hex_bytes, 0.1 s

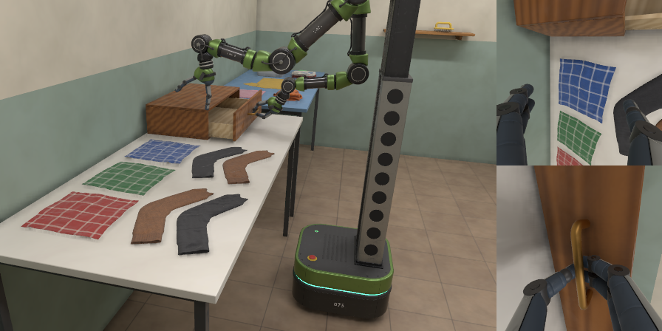R 51 562 2178, -88 43 21, -41 -90 10, 0, tips 0 -4 143, 12 1 144, -12 1 144. L -229 407 1805, -46 88 11, 86 48 -20, 126, tips 0 75 145, 12 -74 147, -12 -74 147. Base. Camera 642, 1 37 93, 100 -3 0

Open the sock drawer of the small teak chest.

8057D77AA800800800FFF800800800800800800800800800800800800800800800000800800800800800800800800800800800800
